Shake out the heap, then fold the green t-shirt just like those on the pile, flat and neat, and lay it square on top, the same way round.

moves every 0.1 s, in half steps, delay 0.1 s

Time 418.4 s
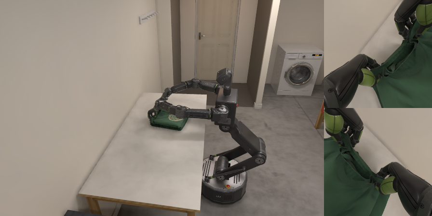C528 R480776750500600500400500503001t519544622i521561626m504559625r487554622l473556609e577717772 L466776709500600500583501444002t515457622i523439626m503440626r487444622l473445609e530718632

R501506497 L500506496498498501500
hold
hold
L501502497500500500500
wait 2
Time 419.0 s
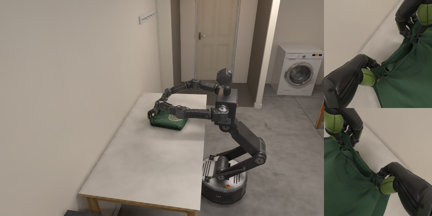C528 R480777749500600500400500503001t519544622i521561626m504559625r487554622l473556609e576718771 L466777709500600500583500445002t515457622i523439626m503440626r487444622l473445609e530719632

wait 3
R499498498500502500500 L499500498500498500500
R496498500500504500500t500521489i499482493m500492496r500501500l499501500 L497502499500496500500t504477489i497518493m501509496r500501499l500499500
R494500500500504500500t498506497i499491497m500497498r500504500l499504500 L496504500500496500500t502493497i497509497m501504498r500497499l499495500
R494500502501504502500t496489502i499501500m500503500r500508499l499509500 L494504500500496500500t500510501i498499499m501498499r500492499l500494500
